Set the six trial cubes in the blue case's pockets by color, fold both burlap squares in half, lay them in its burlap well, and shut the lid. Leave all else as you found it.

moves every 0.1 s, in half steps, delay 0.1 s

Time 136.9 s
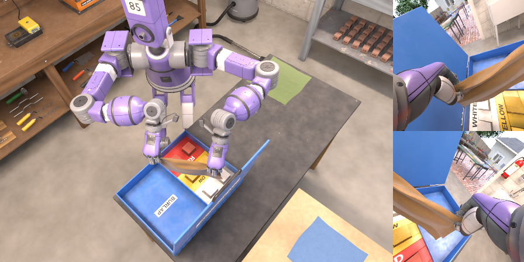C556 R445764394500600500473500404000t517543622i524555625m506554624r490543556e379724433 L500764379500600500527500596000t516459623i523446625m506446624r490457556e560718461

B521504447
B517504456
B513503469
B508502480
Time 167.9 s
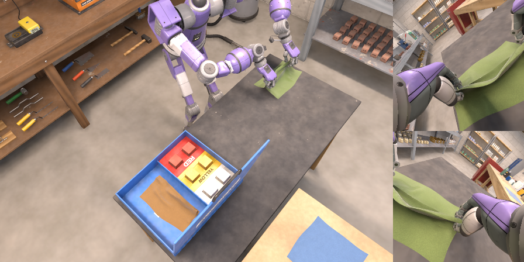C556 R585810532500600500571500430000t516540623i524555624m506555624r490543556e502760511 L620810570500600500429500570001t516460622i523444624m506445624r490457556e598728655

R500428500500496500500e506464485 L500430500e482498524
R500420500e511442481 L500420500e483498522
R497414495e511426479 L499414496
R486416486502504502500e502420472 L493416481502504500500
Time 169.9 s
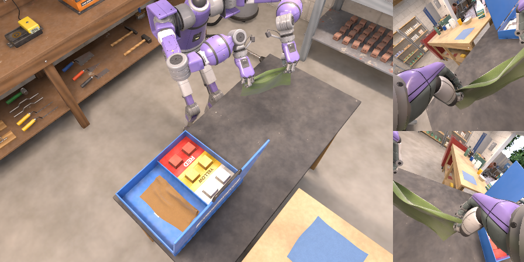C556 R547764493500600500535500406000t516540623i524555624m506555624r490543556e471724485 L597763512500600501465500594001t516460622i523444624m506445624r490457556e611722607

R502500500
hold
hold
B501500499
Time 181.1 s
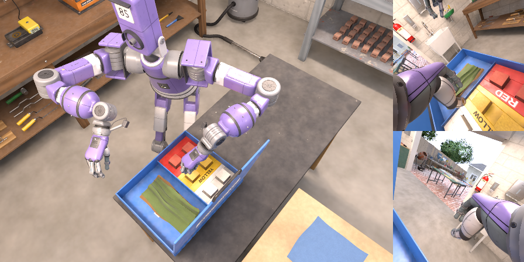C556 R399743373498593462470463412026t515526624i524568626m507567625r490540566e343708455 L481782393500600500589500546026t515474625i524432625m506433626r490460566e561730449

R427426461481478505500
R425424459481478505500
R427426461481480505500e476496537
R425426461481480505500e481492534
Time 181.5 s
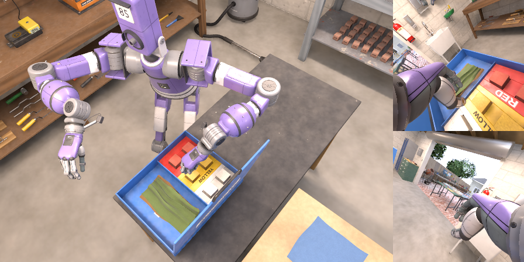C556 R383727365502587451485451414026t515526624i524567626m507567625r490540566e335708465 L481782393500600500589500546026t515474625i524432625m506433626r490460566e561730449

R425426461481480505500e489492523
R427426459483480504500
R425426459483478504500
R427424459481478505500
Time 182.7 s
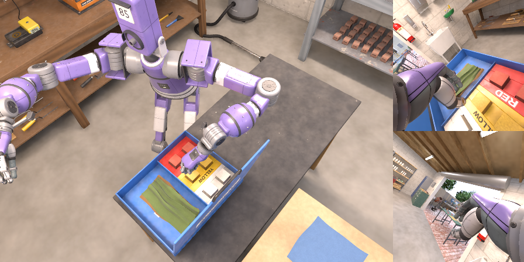C556 R351693346515571431515430431026t515526624i524567626m507567625r490540566e336707463 L481782393500600500589500546026t515474625i524432625m506433626r490460566e561730449

hold
B498503506
B496508515
B493514526
B489520536
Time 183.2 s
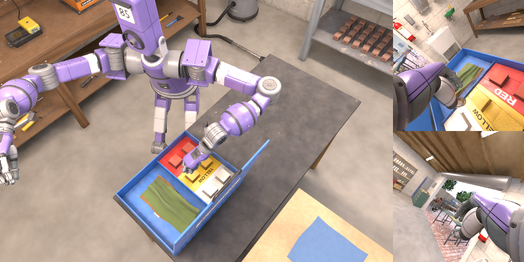C556 R354693345516571431516430431026t515526624i524567626m507567625r490540566e339707461 L484782394500600500588500547026t515474625i524432625m506433626r490460566e564730451

B486525546
B484529554
B482532561
B481534564
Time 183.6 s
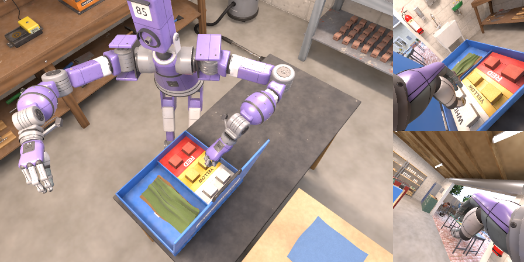C556 R388693338525571434525430433026t515526624i524567626m507567625r490540566e357707451 L510782403500600500581500558026t515474625i524432625m506433626r490460566e581730470

B479535568
B479536570
B479536569
B480534565
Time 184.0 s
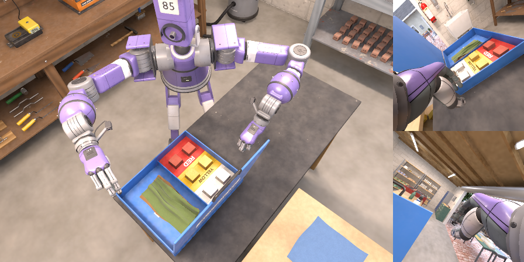C556 R439693335537571440537430439026t515526624i524567626m507567625r490540566e386707440 L546782422500600500569500573026t515474625i524432625m506433626r490460566e603730501

B481532561
B484529555
B487524546
B490519537
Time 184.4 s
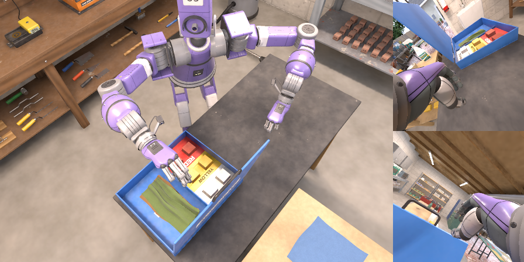C556 R485693341547571447547430447026t515526624i524567626m507567625r490540566e415707435 L575782446500600500555500584026t515474625i524432625m506433626r490460566e617730534

B493514526
B496508515
hold
hold
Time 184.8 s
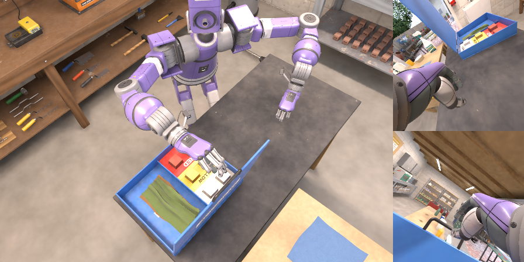C556 R506693346551571451551430451026t515526624i524567626m507567625r490540566e428707434 L587782459500600500547500588026t515474625i524432625m506433626r490460566e622730549

hold
hold
hold
hold
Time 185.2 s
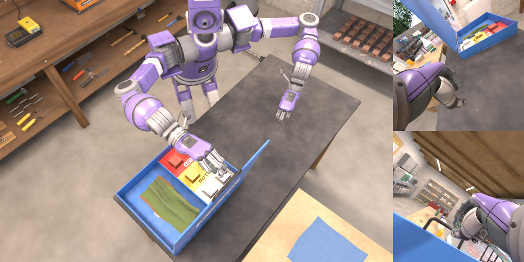C556 R506693346551571451551430451026t515526624i524567626m507567625r490540566e428707434 L587782458500600500547500588026t515474625i524432625m506433626r490460566e621730549

hold
hold
R502500498
hold
R502500500
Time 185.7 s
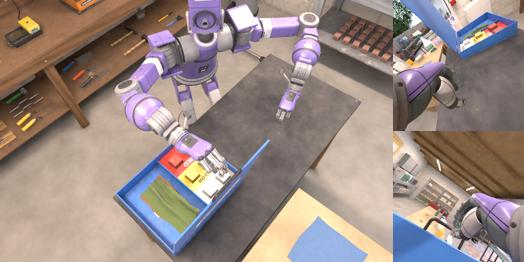C556 R506693346551571451551430451026t515526624i524567626m507567625r490540566e428707434 L587782459500600500547500588026t515474625i524432625m506433626r490460566e622730549

hold
hold
hold
R509512491
R519526483
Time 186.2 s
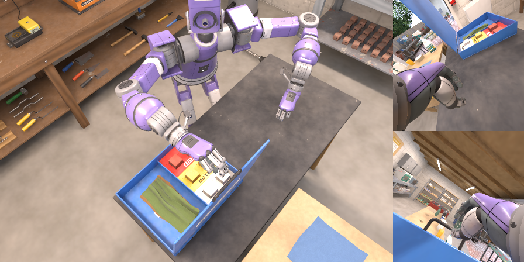C556 R506693346551571451551429451026t515526624i524567626m507567625r490540566e429707434 L587782459500600500547500588026t515474625i524432625m506433626r490460566e622730549

R526538476
R526538476
R524534477
R521530481
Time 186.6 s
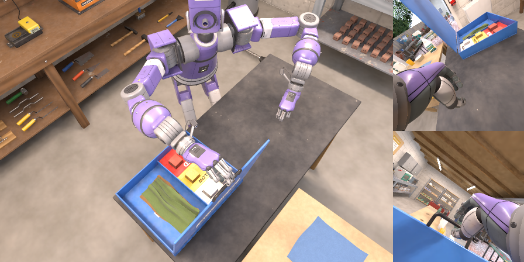C556 R511700341551571452552430451026t515526624i524567626m507567625r490540566e433710432 L587782459500600500547500588026t515474625i524432625m506433626r490460566e622730549

R514520490
R505506497
hold
Rt500503500i500496500m500498500
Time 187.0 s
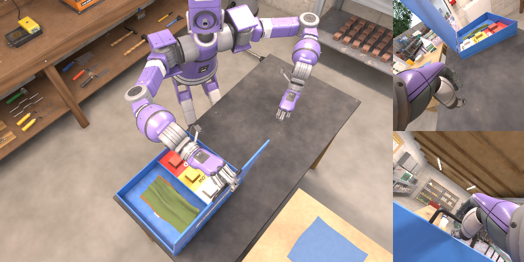C556 R514704339551571451551430451026t515526624i524567626m507567625r490540566e437712430 L587782459500600500547500588026t515474625i524432625m506433626r490460566e622730549

Rt500505500i500494500m500495500
Ri500494500
Rt500504500i500494500m500495500
R500500500t500504500i500494500m500495500
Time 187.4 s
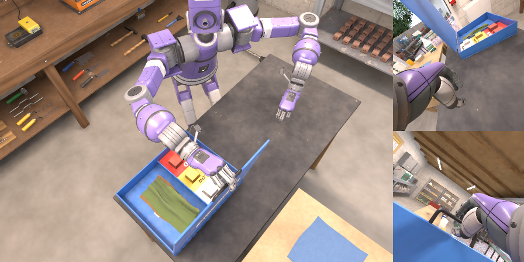C556 R514704339551571451551430451016t515531624i524562626m507563625r490540566e437712430 L587782459500600500547500588026t515474625i524432625m506433626r490460566e622730549

Rt500504500i500494500m500495500
Rt500504500i500493499m500495500
Rt500504500i500493499m500495500
Rt500504500i500499499m500495500
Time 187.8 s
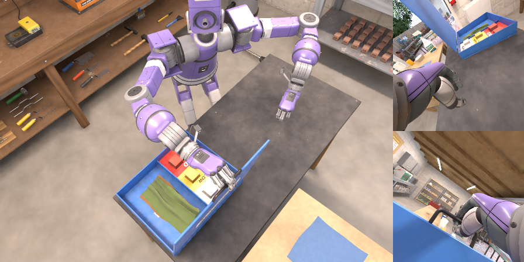C556 R514703339551571451551430451006t515535624i524555626m507557625r490540566e437712430 L587782459500600500547500588026t515474625i524432625m506433626r490460566e622730549

Rt500505500m500495500
Rt500505500m500496500
Rt500505500
Rt500504498i499497499m499498498
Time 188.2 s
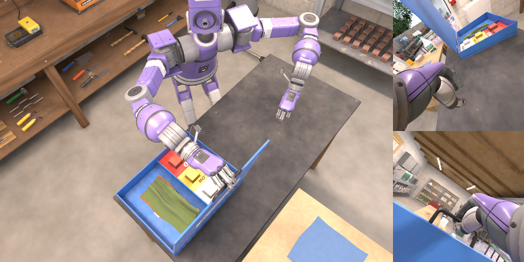C556 R514704339551571451551430451000t515541625i524555625m507552626r490540566e437712430 L587782459500600500547500588026t515474625i524432625m506433626r490460566e622730549

Rt501511495i498493498m499495496r500501498
Rt502518491i498490496m499491494r500500497
R495498503t502518491i498490496m499491495r500500497
R479496519502500502500t502517492i498490496r500500497
R458494538503498505500r500500497
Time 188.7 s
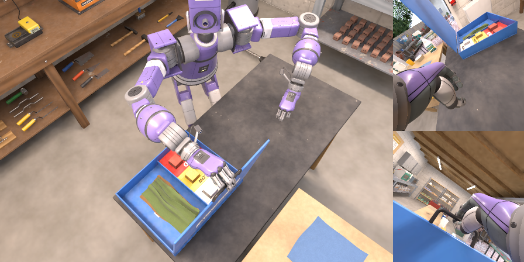C556 R514704339551571452551430451000t516545622i524553625m506550624r490540563e436712431 L587782458500600500547500588026t515474625i524432625m506433626r490460566e622730549

R437494559505498505500t501515493m500492496r500500497e412490533
R423496571507500507500r500500497
R416500576507500507500r500501497
R418506577509500509500
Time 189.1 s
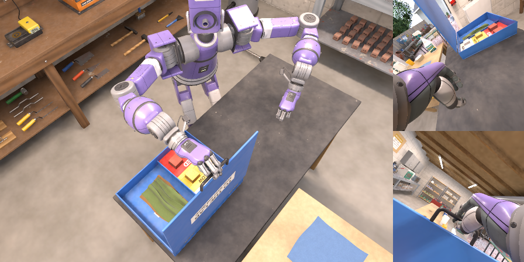C556 R502703350548574454554433449000t516546622i524553625m505549623r490540559e421710437 L587782459500600500547500588026t515474625i524432625m506433626r490460566e622730549

R418514575509498509500r500501498
R418520575509498509500t501515493r500501499
R420524573509498507500r500501499
R420530573509500507500r500501499e432520565
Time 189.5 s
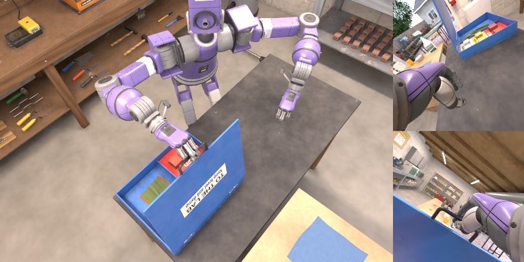C556 R485706366544579458558439446000t516546622i524553625m506548623r490542557e403714447 L587782459500600500547500588026t515474625i524432625m506433626r490460566e622730549

R423538571509500509500e435522569
R425544570509498509500
R427550566509498507500
R427554566509500507500
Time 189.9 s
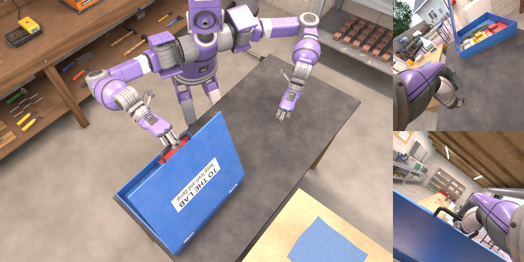C556 R469713381539584462561446442000t516546622i524553625m506548623r490543556e390719461 L587782459500600500547500588026t515474625i524432625m506433626r490460566e622730549

R430558562509500509500
R432564561509498509500
R437570557509498509500
R439576556509500509500
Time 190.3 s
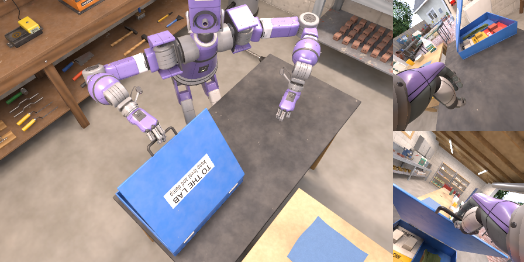C556 R455725395534588467564453440000t516546622i524553625m506548623r490543556e381726477 L587782459500600500547500588026t515474625i524432625m506433626r490460566e622730549

R444578552509500507500e483530576
R446584551509500507500e487530577
R451588545509498509500e492528568
R454590540509498509500e495522564
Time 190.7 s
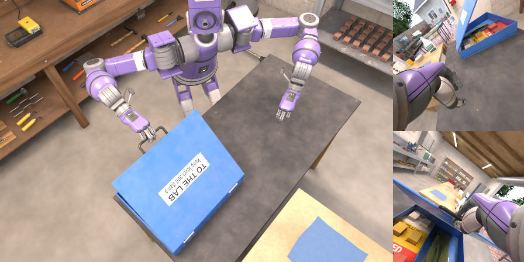C556 R442742406529592472566460437000t516546622i524553625m506548623r490543556e377732494 L587782459500600500547500588026t515474625i524432625m506433626r490460566e622730549

R458596538509500509500e497520562
R462598537509500507500e500514557
R465602531509500507500e501512547
R470600526507500509500e503510533
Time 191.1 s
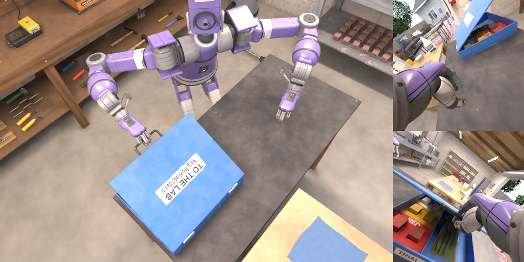C556 R433762415524595478569468435000t516546622i524553625m506548623r490543556e376737507 L587782459500600500547500588026t515474625i524432625m506433626r490460566e622730549

R474604522507500509500
R479602519507500509500
R484594516507500507500t501511495i498493497m500495497r500501499
R486590512507500507500t500503499i499497499m500499500r500501498e501506494
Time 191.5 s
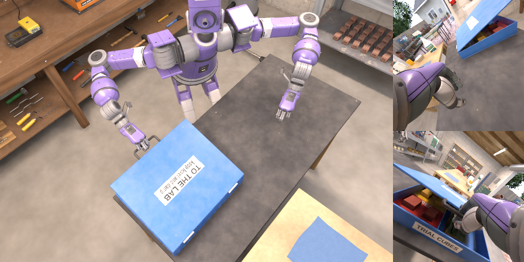C556 R428783420518597483570475434000t516546622i524553625m506548623r490543556e377738512 L587782459500600500547500588026t515474625i524432625m506433626r490460566e622730549

R491574507505500507500t499496501i500501500m500503501
R495560503503500505500m500502501r500499502
R500548502503500505500r500498504
R500542500r500498505
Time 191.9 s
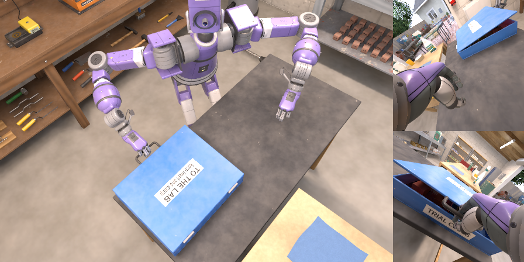C556 R426800422514598486571480433000t516544623i524554625m506550624r490543554e377739510 L587782459500600500547500588026t515474625i524432625m506433626r490460566e622730549

R500540498504500503500
R500540500504500503500i499499500
R500544500504500503500r500500502
R500546500504500503500e501506482
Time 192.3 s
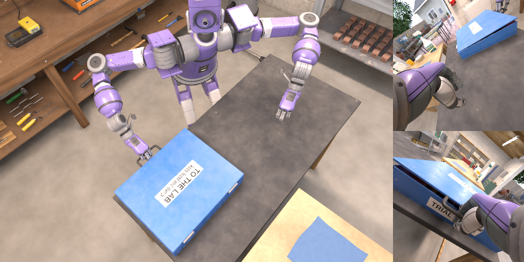C556 R426807422512598488572483433000t516543623i524554625m506549624r490542558e377738507 L587782459500600500547500588026t515474625i524432625m506433626r490460566e622730549

R500534500506500503500i500499500e500504488
R500526502i500499500
hold
hold
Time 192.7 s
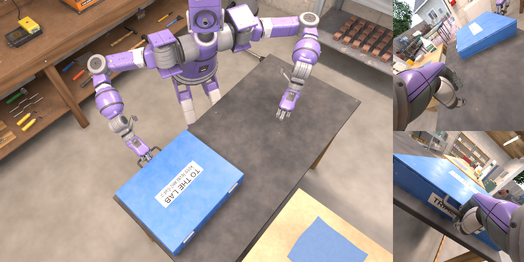C556 R426810422510599486572483433000t516542623i524553625m506547624r490542557e377739506 L587782459500600500547500588026t515474625i524432625m506433626r490460566e622730549

R500514502507500497500r500499504
R500502502
R500492502
R500486502505500497500
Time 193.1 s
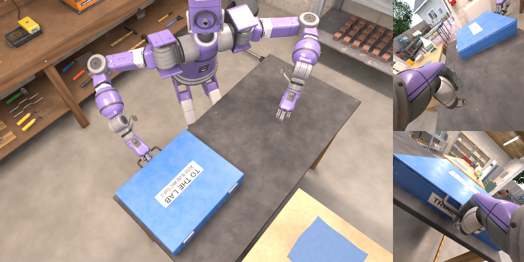C556 R425810422510599487572483433000t516542623i524553625m506549624r490542558e377739506 L587782459500600500547500588026t515474625i524432625m506433626r490460566e622730549

R502486500t499497501i500502500m500504501r500500502
Rt498491501i501507500m500510501r500499504
R500498500t498487501i500511500m500514501r500499505
Rt500490501
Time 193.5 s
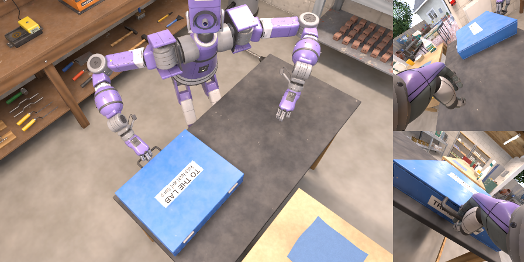C556 R426808422512599489572484432000t515539624i524555625m506554625r490541562e377739507 L587782459500600500547500588026t515474625i524432625m506433626r490460566e622730549

Rm501510501
Rm501510501
Rt500499500m501510502
Rm500511502
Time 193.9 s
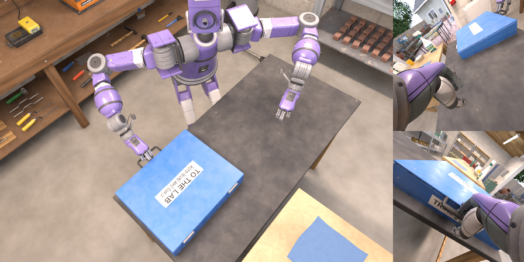C556 R425808423512599489572484432017t515529625i524564625m506559623r490540566e377739508 L587782459500600500547500588026t515474625i524432625m506433626r490460566e622730549

Rm500512503
Rm500512503
Rm501513503
Rm501513503
R505494493m501514503
R505478495
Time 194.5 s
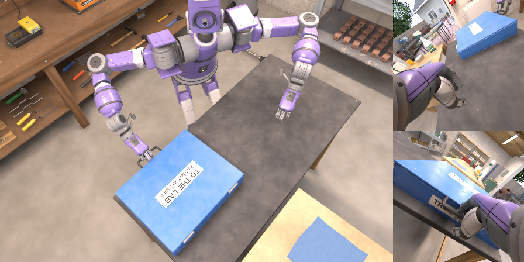C556 R425808423512599489571483432019t515529624i524565625m506562624r490540566e377739508 L587782459500600500547500588026t515474625i524432625m506433626r490460566e622730549

R502460498m500514502
R498450502500498500500m500512502
R491444509t500497500i500503500m500512501
R476438523500500500500t500491500i500509500m500504499e503500547
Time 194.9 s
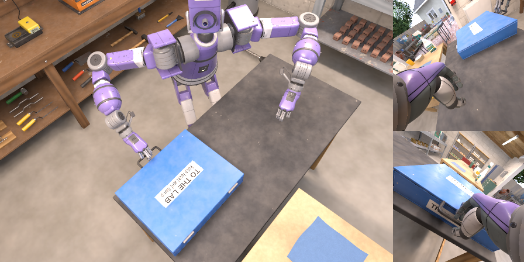C556 R425801423513599488572483432025t515529624i524565625m507574627r490540566e377738510 L587782459500600500547500588026t515474625i524432625m506433626r490460566e622730550

R464436535t500487500i500513500m500503498e507504562
R462444535m500500499e508504554
R472458524
R486478514
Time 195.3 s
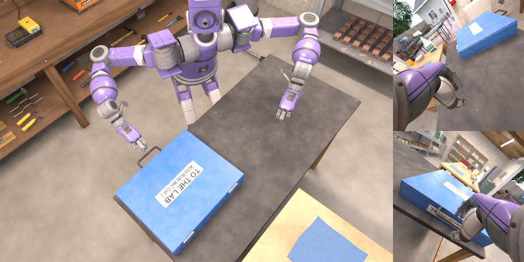C556 R419789429512598488572483432045t515518624i524576625m507579625r490540566e378738520 L587782459500600500547500588026t515474625i524432625m506433626r490460566e622730550

hold
hold
hold
hold
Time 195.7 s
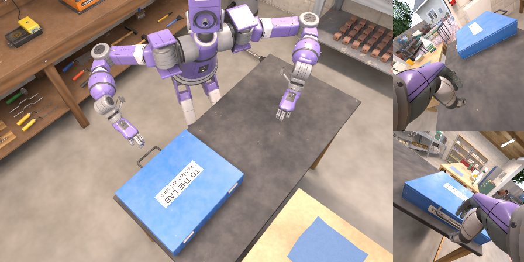C556 R417786431513599488572483432047t515516624i524578625m507578625r490540566e378738523 L587782459500600500547500588026t515474625i524432625m506433626r490460566e622730549

hold
hold
hold
hold
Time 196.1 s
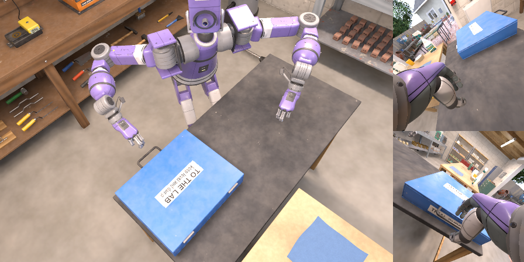C556 R417786431513599488572483432047t515516624i524578625m507578625r490540566e378738523 L587782459500600500547500588026t515474625i524432625m506433626r490460566e622730549

hold
hold
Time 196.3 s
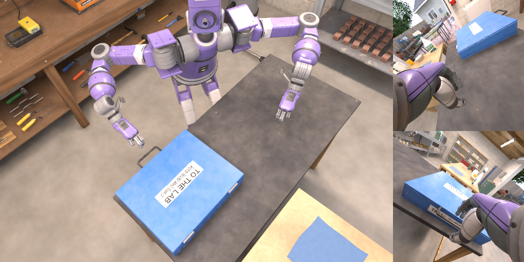C556 R417786431513599488572483432047t515516624i524578625m507578625r490540566e378738523 L587782459500600500547500588026t515474625i524432625m506433626r490460566e622730549

hold
R498500500
done
